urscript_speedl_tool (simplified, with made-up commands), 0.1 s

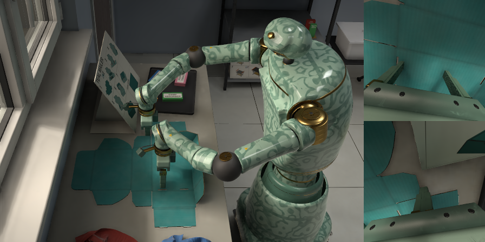R -101 1208 1399, 1 100 8, -5 -8 100, 0. L -30 1206 1158, -1 100 0, -5 0 100, 100. Base. Camera 1941, 2 63 78, 100 -4 0

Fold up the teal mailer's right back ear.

right: speedl(in_tool([0.000, 0.002, -0.026, 0.00, 0.00, 0.00]), a=5)
right: rq_move(255)
left: speedl(in_tool([0.000, 0.000, 0.000, 0.00, 0.00, 0.00]), a=5)
left: rq_move(23)
set_base([0.000, 0.000, 0.00])
